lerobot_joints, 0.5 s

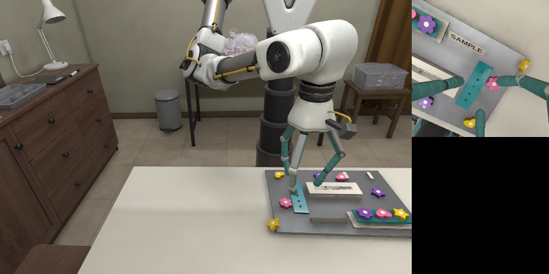R joints 42 9 -39 83 -147 111 -54, 531 14 78, 0 0 -100, 7 -100 0, 57, tips 0 -35 200, 30 17 199, -30 17 199. Torso joints 451. Camera 992 -89 467, -84 -19 -52, -19 98 -6
{"j1.pos": 42.0, "j2.pos": 8.7, "j3.pos": -38.9, "j4.pos": 82.8, "j5.pos": -147.5, "j6.pos": 110.6, "j7.pos": -54.5, "grip.pos": 33, "thumb_x.pos": 0.0, "thumb_y.pos": -34.9, "thumb_z.pos": 199.7, "index_x.pos": 30.3, "index_y.pos": 17.2, "index_z.pos": 199.2, "middle_x.pos": -30.3, "middle_y.pos": 17.2, "middle_z.pos": 199.2, "t1.pos": 451.1}

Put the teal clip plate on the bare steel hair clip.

{"j1.pos": 43.1, "j2.pos": 10.6, "j3.pos": -43.5, "j4.pos": 79.0, "j5.pos": -144.3, "j6.pos": 104.9, "j7.pos": -53.4, "grip.pos": 33, "thumb_x.pos": 0.0, "thumb_y.pos": -35.1, "thumb_z.pos": 199.7, "index_x.pos": 30.5, "index_y.pos": 17.4, "index_z.pos": 199.2, "middle_x.pos": -30.5, "middle_y.pos": 17.4, "middle_z.pos": 199.2, "t1.pos": 451.1}
